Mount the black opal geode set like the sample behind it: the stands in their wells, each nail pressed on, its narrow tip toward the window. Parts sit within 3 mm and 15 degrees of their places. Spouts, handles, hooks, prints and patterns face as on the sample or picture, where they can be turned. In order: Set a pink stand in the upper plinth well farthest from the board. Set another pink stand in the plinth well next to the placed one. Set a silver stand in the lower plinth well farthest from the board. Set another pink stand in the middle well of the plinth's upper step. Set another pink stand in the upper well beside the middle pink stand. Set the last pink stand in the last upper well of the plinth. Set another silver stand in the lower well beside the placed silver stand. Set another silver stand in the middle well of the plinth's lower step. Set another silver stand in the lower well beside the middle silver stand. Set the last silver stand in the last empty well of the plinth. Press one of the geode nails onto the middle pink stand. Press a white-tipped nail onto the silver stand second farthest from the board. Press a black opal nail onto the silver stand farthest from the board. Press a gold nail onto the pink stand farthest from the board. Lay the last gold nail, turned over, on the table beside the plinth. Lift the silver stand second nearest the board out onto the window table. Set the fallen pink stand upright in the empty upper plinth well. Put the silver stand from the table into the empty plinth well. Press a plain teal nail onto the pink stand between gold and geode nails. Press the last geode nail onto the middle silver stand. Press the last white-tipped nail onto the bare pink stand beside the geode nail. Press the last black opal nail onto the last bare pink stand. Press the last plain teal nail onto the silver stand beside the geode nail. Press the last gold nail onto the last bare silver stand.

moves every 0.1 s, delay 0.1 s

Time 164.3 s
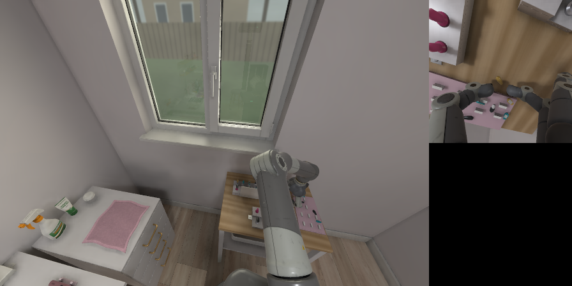C538 R620715376500600502491498600023t500475658i530616665m500522660r470624657e546595334

hold
R500501500500497500500i500506495
R500503499500488500500
R500505498500480500500
R500505498500480500500i500505496
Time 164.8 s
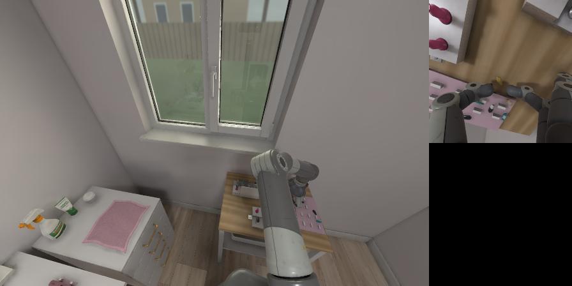C538 R620715375500600502478498598023t500475658i530618663m500522660r470624657e548594333

R500504499500485500500i500505496
R500502499500492500500i500505496
Ri500504496
Ri500503497
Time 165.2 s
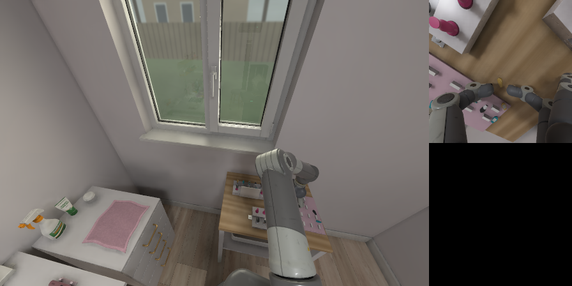C538 R620717375499600502460498592023t500475658i530622659m500522660r470624657e550592333

hold
R500502500t500505500m500495500
R500508500e499507502
R500513501m500495500e501512504
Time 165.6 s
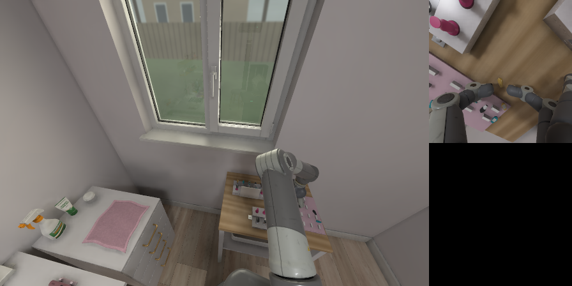C538 R620718375499600502461498592018t500478658i530624657m500519660r470624657e550594334

R500514501t500504500m500495500
R500512500t500503500m500495500
R500508499t500503500m500495500
R500504500t500504500m500495500
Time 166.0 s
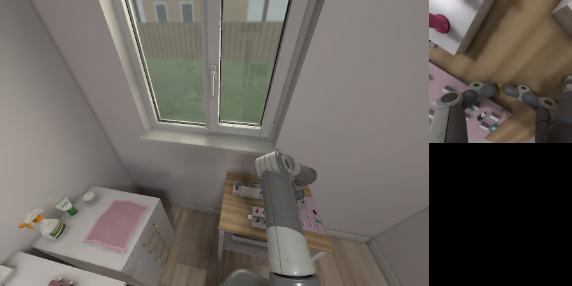C538 R620723375499600501461498592010t500481658i530624657m500514660r470624657e550597334

R500502500t500504500m500495500
Rt500504500m500495500
Rt500499500m500499500
Rt500502498i500497503m500494496r500497503
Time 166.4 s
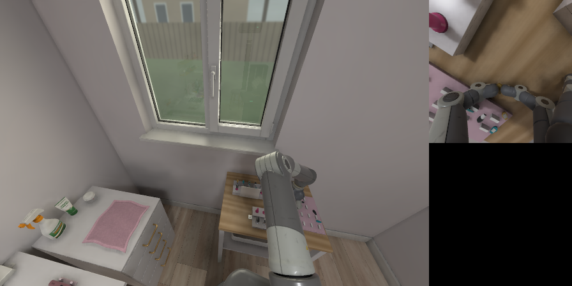C538 R620723375499600502461498592003t500484658i530624657m500510661r470624657e550597335

Rt500506496i500493506m500489493r500493506
Rt500507496m500488493r500493506
R500501500t500508496i500492506m500488493r500492506
R500500500t500509496i500492506m500486492r500492506
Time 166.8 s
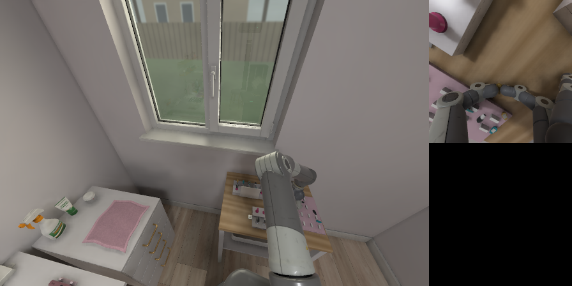C538 R620723375499600502461498592003t500483657i530618663m500510660r470618662e550597335

R500498500i500492506r500492506
R500494499i500492506r500492505
R500486499i500492505r500492505
R500475500i500492505r500492505
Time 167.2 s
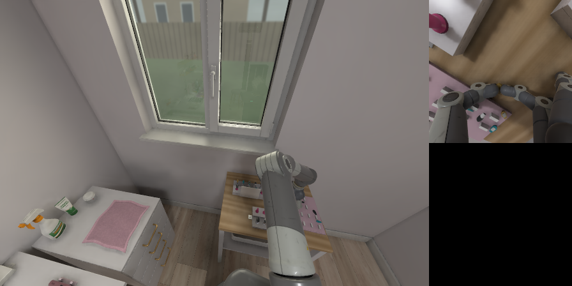C538 R620720375499600502461498592003t500484658i530610669m500510660r470609669e550595334

R500457499i500492505r500492505e490476491
R496447495500499500500i500492504r500492505e486468487
R486452486500497500500r500492504
R477466475499495500500
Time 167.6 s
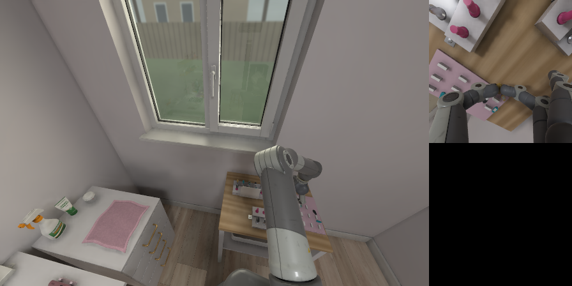C538 R619703373500600503460497591003t500484658i530601674m500510660r470601673e544581328

R467482464499493500500i500495502r500496502e474465478
R459494457499491500500r500497501e472467476
R454499455499490500500e473468473
R452500458499489501500e475471472
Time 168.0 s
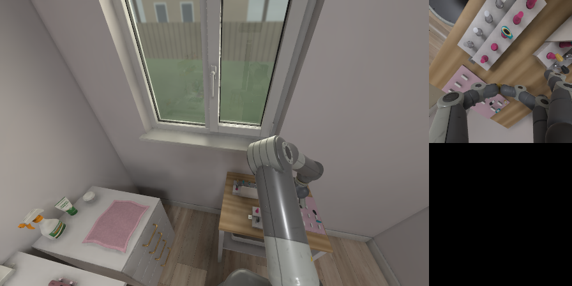C538 R603696357500600503449498586003t500484658i530596676m500510660r470596676e533565317

R448500466499487501500
R445500480499486500500
R445501501499485500500
R449502518499485500500e473501491
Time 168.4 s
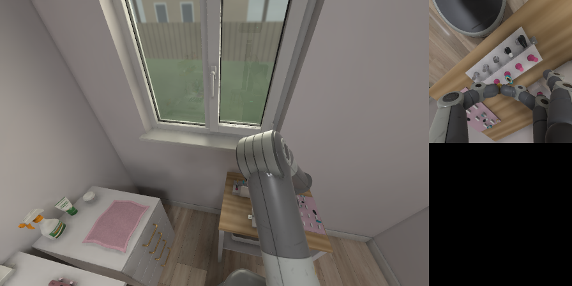C538 R578696347499600503431498573003t500484658i530595676m500510660r470595676e523556305

R456506526499486500500e475509500
R465509524499489501500e483511504
R481509514499494501500e493509505
R494507505
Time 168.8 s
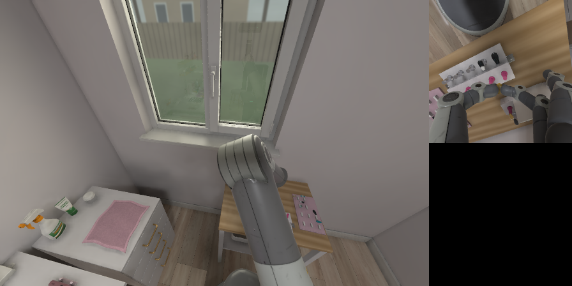C538 R563699355499600501421499561003t500484658i530595676m500510660r470595676e514560306

R500503501
R501501500
hold
hold
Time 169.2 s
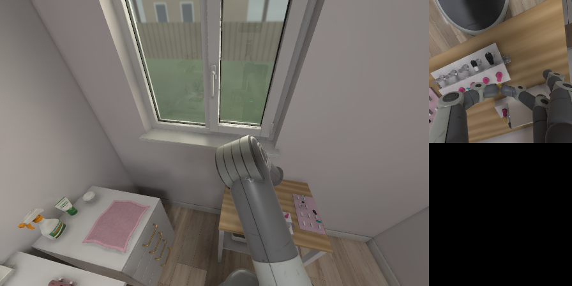C538 R563700356499600501420499561003t500484658i530595676m500510660r470595676e515560307

hold
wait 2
R500510499501501500500t500511493m500481487
R499518498501503500500t500512493m500480487
R500518498t500513493m500479486
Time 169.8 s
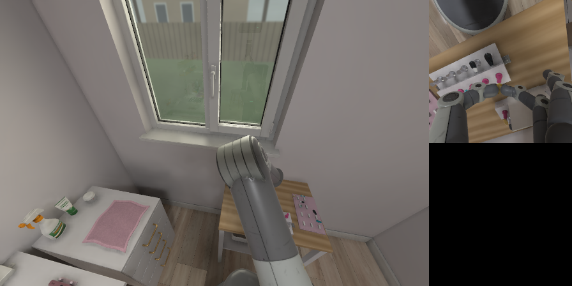C538 R562705355499600501422498563003t500484658i530595676m500510660r470595676e515562308

R500513499500501500500
R500512500
R500513500
R499515500t500511494m500480488
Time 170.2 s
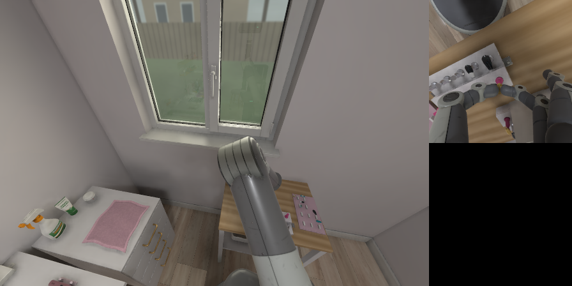C538 R563708356499600502422498563003t500484656i530595676m500511659r470595676e516565312

R499517500t500509496i500502499m500484492r500502499e498512509
R499517500t500507498i500505498m500487495r500505498e498511508
R499514500t500505500i500509496m500491498r500509496
R499506500499498500500t500503502i500511494m500493501r500512494
